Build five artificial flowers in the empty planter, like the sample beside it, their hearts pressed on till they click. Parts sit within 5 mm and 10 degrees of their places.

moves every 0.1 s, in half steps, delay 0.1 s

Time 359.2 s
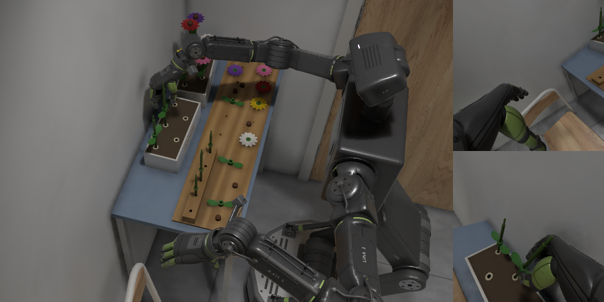C553 R468829547501597474402496482015t515526624i515568625m506543574r490541565l479540559e563800578 L494797391500600500597500474096t515512623i521394624m504394625r487393622l472396602e581764346

R529430531498504501500t501512497i501489497m500500499r500500499l500500499
R545422538497506499500t500497501i499503501m500500501r500500501l501500500e530472540
R558418543496510498500t501509498i501491498m500500499r500500499l501500499e537466547
R565418542494512499500t499494502i499506502m500500501r500500501l500500501
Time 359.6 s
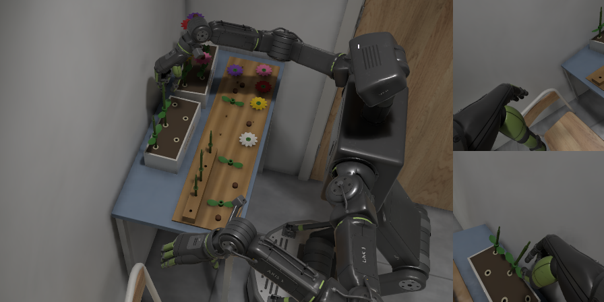C553 R474815552500596473401496485001t516535623i516559624m506543573r490540565l479539559e567795584 L494797391500600500597500474096t515512623i521394624m504394625r487393622l472396602e581764346

R573426536494512499500
R581436527494512499500t499493501
R591458509494512499500
R595486489494512499500
